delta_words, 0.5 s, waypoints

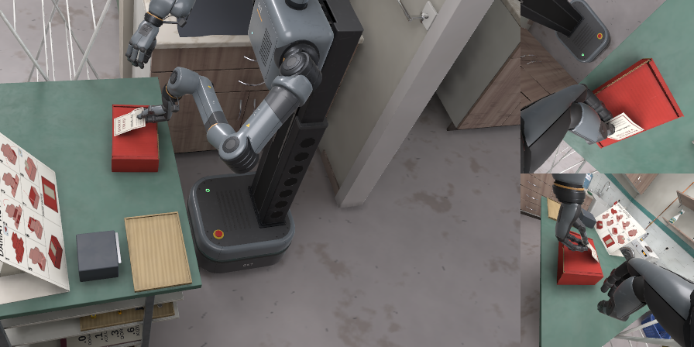R -129 1404 1452, -5 100 -8, -49 -10 -86, 16, tips 17 30 124, 25 63 125, 6 63 125, -14 63 121. L -103 1454 1243, -87 49 -12, -45 -86 -24, 0, tips 16 -38 123, 24 -49 124, 6 -53 123, -13 -47 121. Base. Camera 1580, 16 79 59, 98 -20 0

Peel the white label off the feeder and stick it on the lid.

R right 0 open 1t500499500i500500500m500501499r500500500 L right 16 down 20 away 2 tipaway 1 cw 1 tipright 4t504490497i499507497m500505497r500500500 B500500500
